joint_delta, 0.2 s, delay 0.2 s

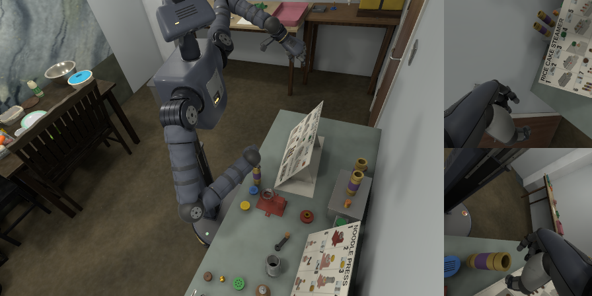R joints 12 42 -56 123 65 -62 -87, 268 -45 972, 30 27 -92, -68 73 0, 33, tips 15 14 124, 15 80 125, 6 44 74, -10 40 66, -21 39 59. L joints 47 110 -51 138 67 -42 8, 400 399 1241, 22 36 -91, -85 53 0, 32, tips 15 -15 124, 15 -79 126, 6 -43 74, -10 -41 66, -22 -39 59. Torso joints 908. Base. Camera 489 -782 1963, -31 60 -74, 94 29 -15

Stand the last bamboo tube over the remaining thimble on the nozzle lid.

R495493493470501516476495t500502500i500497500m499500500r500500500l500500500 L500500500500500500500499t500500500i500500500m500500500r500500500l500500500
